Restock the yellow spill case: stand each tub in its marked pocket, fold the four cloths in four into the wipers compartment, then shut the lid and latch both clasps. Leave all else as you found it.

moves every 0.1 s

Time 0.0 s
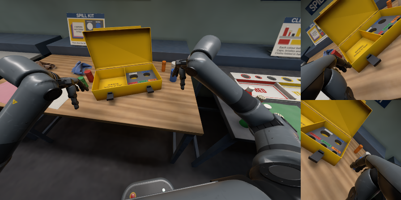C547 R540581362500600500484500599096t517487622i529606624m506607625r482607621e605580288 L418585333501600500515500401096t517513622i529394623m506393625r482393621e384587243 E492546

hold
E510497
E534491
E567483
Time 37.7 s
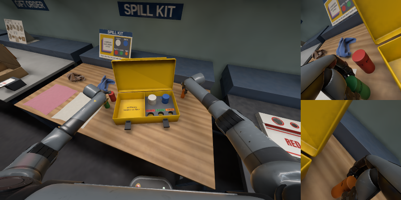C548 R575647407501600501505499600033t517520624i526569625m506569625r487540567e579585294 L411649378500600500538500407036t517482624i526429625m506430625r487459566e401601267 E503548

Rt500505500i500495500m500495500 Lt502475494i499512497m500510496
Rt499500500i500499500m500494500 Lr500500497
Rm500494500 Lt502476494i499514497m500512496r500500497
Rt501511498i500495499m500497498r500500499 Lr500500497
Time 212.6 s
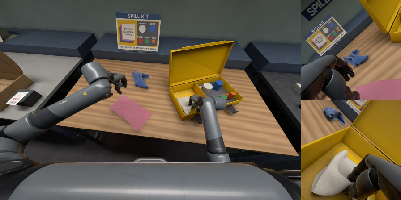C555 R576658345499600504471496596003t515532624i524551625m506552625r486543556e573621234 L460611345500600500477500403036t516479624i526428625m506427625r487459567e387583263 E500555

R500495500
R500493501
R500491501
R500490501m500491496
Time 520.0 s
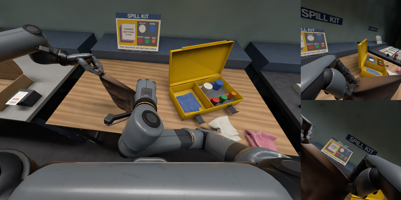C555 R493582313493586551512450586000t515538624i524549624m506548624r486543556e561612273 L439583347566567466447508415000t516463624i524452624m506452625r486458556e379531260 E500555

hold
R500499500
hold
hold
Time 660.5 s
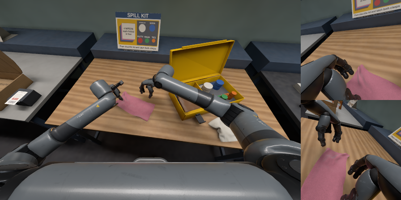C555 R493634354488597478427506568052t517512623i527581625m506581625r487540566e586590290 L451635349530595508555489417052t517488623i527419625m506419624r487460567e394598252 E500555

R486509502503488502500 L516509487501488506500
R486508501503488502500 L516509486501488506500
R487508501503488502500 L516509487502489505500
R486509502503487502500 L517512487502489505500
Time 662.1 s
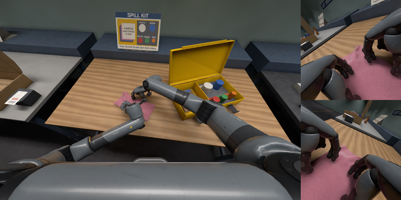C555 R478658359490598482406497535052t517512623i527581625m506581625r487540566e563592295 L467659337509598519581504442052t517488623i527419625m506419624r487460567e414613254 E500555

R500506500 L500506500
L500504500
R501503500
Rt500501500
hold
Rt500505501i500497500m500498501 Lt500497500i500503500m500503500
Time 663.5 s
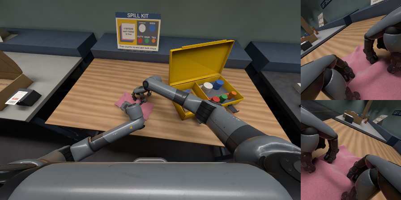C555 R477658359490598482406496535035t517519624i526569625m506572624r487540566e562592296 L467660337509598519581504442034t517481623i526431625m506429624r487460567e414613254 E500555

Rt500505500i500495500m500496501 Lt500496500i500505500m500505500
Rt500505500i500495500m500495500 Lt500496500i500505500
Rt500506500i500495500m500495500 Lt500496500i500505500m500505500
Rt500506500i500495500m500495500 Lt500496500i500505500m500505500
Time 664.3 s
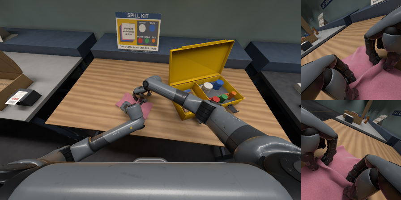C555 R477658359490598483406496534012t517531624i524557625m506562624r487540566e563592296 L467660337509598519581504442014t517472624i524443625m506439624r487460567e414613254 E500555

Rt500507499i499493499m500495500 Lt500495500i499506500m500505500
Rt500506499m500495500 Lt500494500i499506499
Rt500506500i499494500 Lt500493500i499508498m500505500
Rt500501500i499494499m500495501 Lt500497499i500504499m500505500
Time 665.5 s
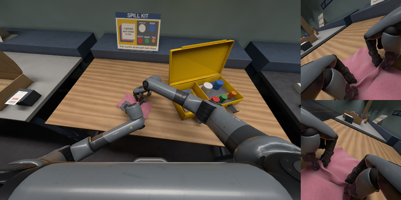C555 R477658359489598482406496535003t517534625i524552625m506554624r487540562e563592296 L467660337509598519581504442005t517470624i524447626m506449624r487460564e414613254 E500555

Rr500500497 Lr500500497
Rt501515495r500500497 Lm500504498r500500497
R501504500 Lr500500497
Rr500501498 Lt501487496
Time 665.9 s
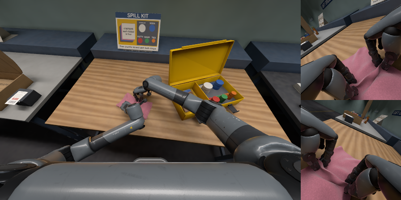C555 R477658359490598482406496535003t517534625i524552625m506554624r487540559e563592296 L467660337509598519581504442005t517470624i524447626m506449624r487459560e414613254 E500555

Lr500499497
Rr500501499 Lt501487497
Rr500501499
Rr500501499 Lr500499499
Rr500501499
Li499509497
Lr500499500
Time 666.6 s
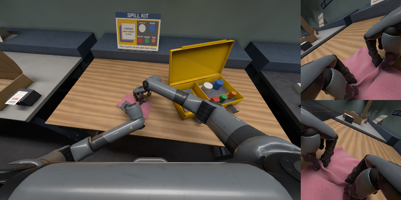C555 R477658359489598482406496535003t517534625i524552625m506554624r486543556e563592296 L467660337509598519581504442004t518469624i524448625m506449624r486457557e414613254 E500555

hold
hold
Lm500504498
hold
Lt500487496m500504498
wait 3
R501501501t501517495i499491497m500495498 L499499499t500486496i499508497m500505498
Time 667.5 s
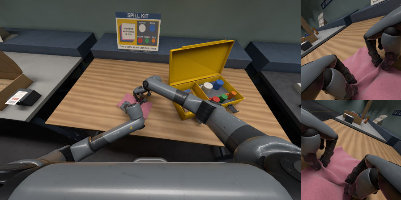C555 R477658359489598482406496535003t517534625i524552625m506554624r486543556e563592296 L467660337509598519581504442001t518468624i524450625m506450624r486457557e415613254 E500555

R501497501t502522493i499489496m500493497 L499496499t501481494i499510496m500508497e498498502
R501494501t502523492i499488495 L499493500i499510496e497497503
R502492501 L500491500t501481494
R502491501m500492496 L500491499m500507496
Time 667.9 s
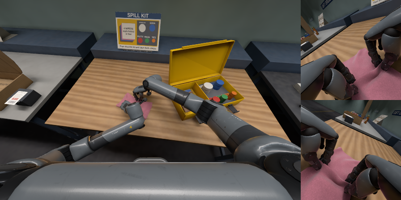C555 R477656358490598482406496535002t517535625i524552626m506554624r486543556e564592295 L467658337509598519581504442000t518467624i524450625m506451624r486457557e414612254 E500555

R501491500 L500492499t501480493
R500491501 L499492499
R500491501 L499491499i499511496
R500488501 L499489499
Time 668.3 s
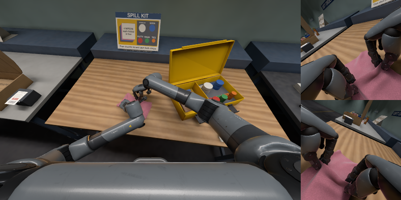C555 R477652358490598482406496534002t517535625i524553626m506554624r486543556e565591296 L467653336509598519581504442000t518467624i524450625m506452624r486457557e414612255 E500555

R501486501e506493504 L500487499
R502485501 L500485500m500507497
R502485501 L500485500
R501484501 L500486499
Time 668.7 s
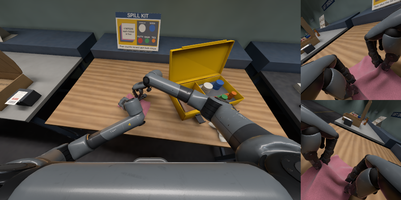C555 R477646358490598482406496535002t517535625i524553626m506554624r486543556e568589297 L467647337509598519581504442000t518467624i524451625m506452624r486457557e414612256 E500555

R501485501 L500486499
R500487501 L500487499
R501489502 L500490499e498498504
R501493502 L500494500
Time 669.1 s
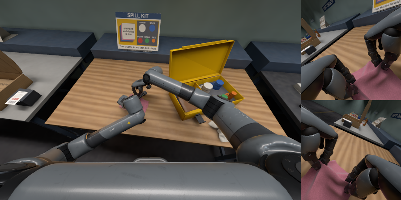C555 R477641358490598482406496534002t517535625i524553626m506554624r486543556e569587298 L467642336509598519581504442000t518467624i524451625m506452624r486457557e414611257 E500555

hold
hold
hold
hold
Le493493507
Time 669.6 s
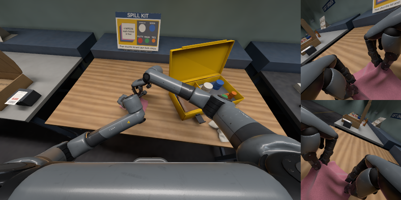C555 R477640358490598482406496534002t517535625i524553626m506554624r486543556e569587298 L467641337509598519581504442000t518467624i524451625m506452624r486457557e413611257 E500555

Le483483518
R501500501 L500500500e479476524
L500500500e480472526
Le482470527
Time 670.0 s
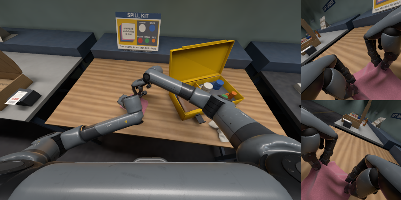C555 R477640358490598482406496534002t517535625i524553626m506554624r486543556e569587298 L467642336509598519581504442000t518467624i524451625m506452624r486457557e406602266 E500555

L500499500500501500500e484468527
Le487468525
L500499500e491467525
L501500499e494467524
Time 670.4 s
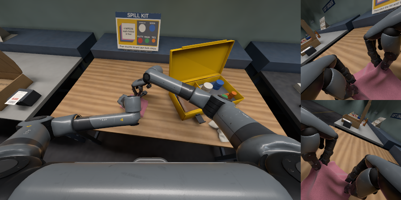C555 R477640358490598482406496535002t517535625i524553626m506554624r486543556e569587298 L467642337509598519581504442000t518467624i524451625m506452624r486457557e400588278 E500555

L501499499e496466523
Le498466522
Le501465522
Le504466521
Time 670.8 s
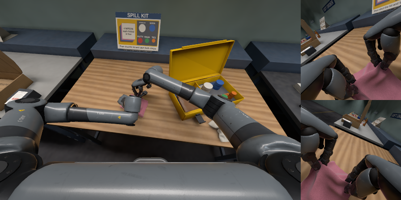C555 R477640358490598482406497535002t517535625i524553626m506554624r486543556e569587298 L467642336509598519581504442000t518467624i524451625m506452624r486457557e400574287 E500555

L500500500e506467519
L501500500e509465519
R501498500 L501498499500501500500e508469515
R501495500 L500494499e503481507
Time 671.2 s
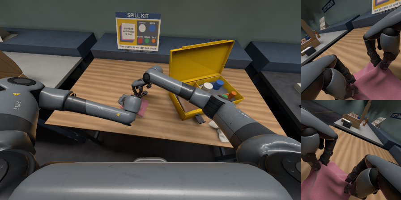C555 R478640358490598482406497535002t517535625i524553626m506554624r486543556e569587298 L467642337509598519581504442000t518467624i524451625m506452624r486457557e403560295 E500555

R501490500500501500500 L500489498e498489501
R501483499 L500484498500501500500
R502478499500502500500 L500479498500502500500
R503473499500502500500 L500473497500502500500
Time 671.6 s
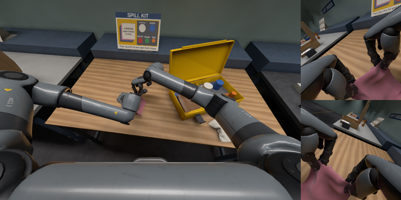C555 R478634358489598482407496536002t517535625i524553626m506554624r486543556e572586298 L467635336510598519580504440000t518467624i524450625m506452624r486457557e402555295 E500555

R504468499500502500500 L501468497500503500500
R505465498500503500500 L502466497499503501500e493480496
R507465498500503500500 L503466496499503501500e496479498
R512465497500504500500 L507466496500504500500
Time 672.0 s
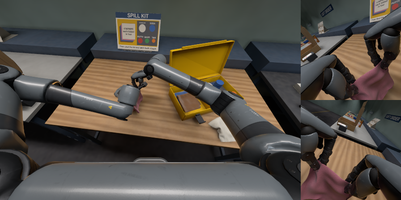C555 R480620357488598483408496540002t517535625i524553626m506554624r486543556e576582299 L468621335510598519578504437000t518467624i524450625m506452624r486457557e399548293 E500555

R519469495500505499500 L513470495500505500500
R526474493500506499500 L520475493499506500500
R532481491500506499500 L526481492499507500500
R536487491499507499500 L530487492499507500500e517495514
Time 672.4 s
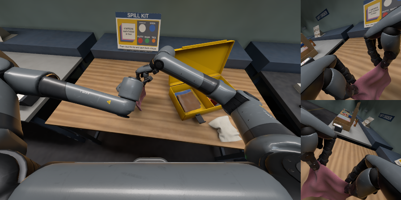C555 R490609354488598484412497548002t517535625i524553626m506554624r486543556e587579296 L476610333512598517572503431000t518467624i524450625m506452624r486457557e401544295 E500555

R538491490499507499500 L532491492499507500500e521492516
R539493490499507499500 L532493492500507500500e523492516
R538494490499507499500 L531494491500507500500
R538492490500507499500 L531493492499508500500
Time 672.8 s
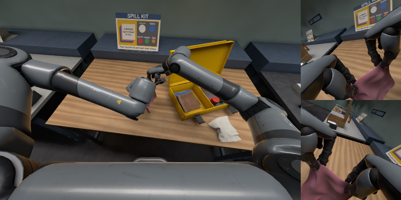C555 R505606349486598484418498557002t516535625i524553626m506554624r486543556e600579287 L489608330514598516565503424000t518467624i524450625m506452624r486457557e411542302 E500555

R538493489500506499500 L531494492499508499500
R538493490499506499500 L532493492500507499500
R538493490499507499500 L532494492499507499500e525498509
R538494490499507499500e526487474 L532494492499507500500e525497509
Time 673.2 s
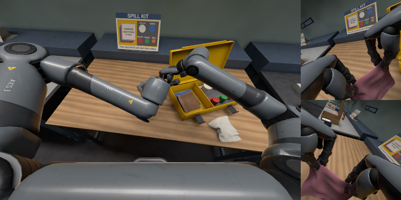C555 R521602344485598485424498565002t516535624i524553626m506554624r486543556e612575277 L503604327517598513557501418000t518467624i524450625m506454623r486457557e421541307 E500555

R538495489499507499500e525481472 L532494492499507500500e525499509
R538494490499507499500 L533495492499507499500e525499508
R537497489499506499500 L532497492499507499500e525501506
R538496489500506499500 L532497493500507499500e526500505
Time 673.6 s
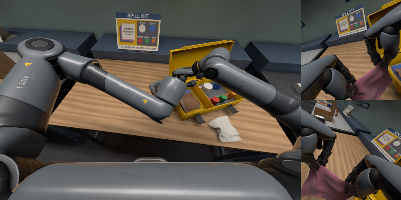C555 R535601340485598485430500571002t516535624i524553626m506554624r486543556e622568264 L516603324518598511549500413000t518467624i524450625m506454623r486457557e432541310 E500555

R538498489499507499500 L533498493499508500500
R539498489499507499500 L534498492499508499500
R538499489499506499500 L533499492499507499500
R538499489499506499500 L532500493499507499500
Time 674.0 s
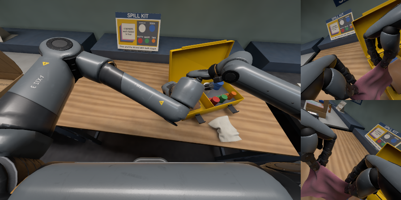C555 R552600335484598486438501579002t516535624i524553626m506554624r486543556e628557249 L532602321520598507539499408000t518467624i524450625m506454623r486457557e444542311 E500555

R538500489499507499500e506475468 L533500493499507499500
R537500489499506499500e503484471 L533500493499507499500e526498499
R536500489499506499500e502496472 L533500493499507500500
R537500489499507499500 L534500493500507500500
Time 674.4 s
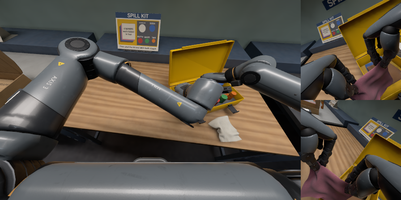C555 R566600331483598487445502584002t516535624i524553626m506554624r486543556e630551236 L544602319521598504531498405000t518467624i524450625m506454623r486457557e456542311 E500555

R538501489498507499500 L534501493499507499500
R538499489498506499500 L534500493499507499500
R537500489499506499500 L533500494499507499500
R537501488499506498500 L533500494499507499500e524499493
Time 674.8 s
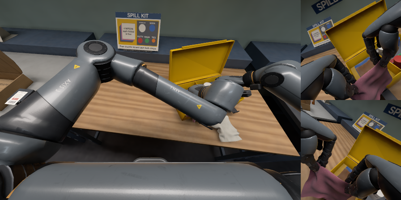C555 R583600325482598487455503589002t516535624i524553625m506554624r486543556e629558224 L561602316521598501520496402000t518467624i524450625m506454623r486457557e467543309 E500555

R534504489498506498500e496510482 L530504494499506499500
R527510492498505499500e497503488 L524511495499505499500
R518515496498503499500 L515516498498503498500
R509518499498501499500 L507518500498502498500
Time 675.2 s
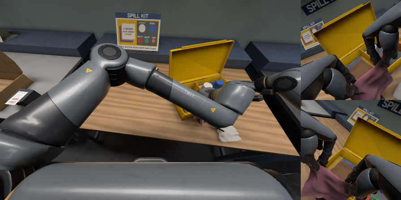C555 R595604322482597486461506592002t516535624i524553625m506554624r486543556e627561219 L571606314522597497513494401000t518467624i524450625m506454623r486457557e474544307 E500555

R503517501498501499500 L501517501498501499500
R501516501498500498500 L499517500498500499500
R501514501498500499500 L499515500498500499500
R501512501 L500512500
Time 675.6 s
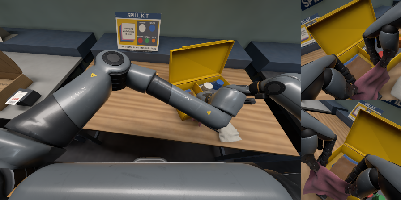C555 R595610321483597483462509592002t516535624i524553625m506554624r486543556e628561220 L572612314524597494512491401000t518467624i524450625m506454623r486457557e475548306 E500555

R501509500499500499500 L499508500
R501504500 L499504500
hold
hold
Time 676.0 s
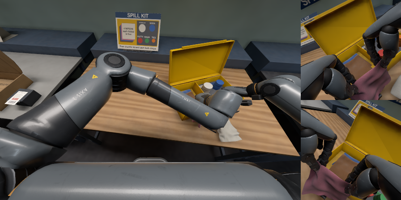C555 R595613322484597482462511592002t516535624i524553625m506554624r486543556e628560220 L572615314524597494512491401000t518467624i524450625m506454623r486457557e475549306 E500555

hold
hold
hold
hold
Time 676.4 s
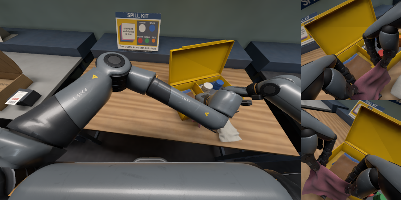C555 R595613322484597482462511592002t516535624i524553625m506554624r486543556e628560220 L572615314524597494512491401000t518467624i524450625m506454623r486457557e475549306 E500555

hold
hold
hold
hold
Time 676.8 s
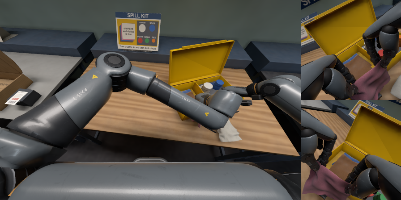C555 R595613322484597482462511592002t516535624i524553625m506554624r486543556e628560220 L572615314524597494512491401000t518467624i524450625m506454623r486457557e475549306 E500555

hold
hold
hold
hold
